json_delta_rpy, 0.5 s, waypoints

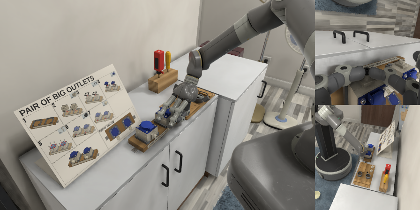R 582 76 54, -30 49 -82, -41 71 57, 5, tips 0 -16 159, 30 96 176, 0 12 161, -30 95 176. Base. Camera -88 411 674, 76 -29 -58, -36 -93 -1

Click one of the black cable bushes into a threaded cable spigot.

{"arm": {"position": {"x": 12.6, "y": 7.4, "z": 0.5}, "rotation": {"roll": 0.3, "pitch": -0.5, "yaw": 0.5}, "grip": 0.00, "thumb": {"thumb_x": 0.0, "thumb_y": 20.0, "thumb_z": -14.1}, "index": {"index_x": 0.0, "index_y": -0.4, "index_z": 0.2}, "middle": {"middle_x": 0.0, "middle_y": -30.9, "middle_z": -24.0}, "ring": {"ring_x": 0.0, "ring_y": -0.1, "ring_z": 0.1}}, "base": {"forward": -0.1, "left": 0.0, "turn_left": 0.0}}
